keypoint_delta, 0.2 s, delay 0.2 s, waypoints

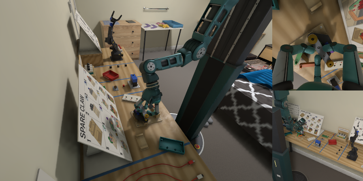R 70 509 437, -21 98 -7, -74 -11 66, 23, tips 0 -18 133, 21 12 138, -15 9 134. Base. Camera 565, 3 64 77, 100 -5 0

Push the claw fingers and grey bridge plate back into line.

R501501508486495495508501477t500501500i487493491m505497497 B500500500
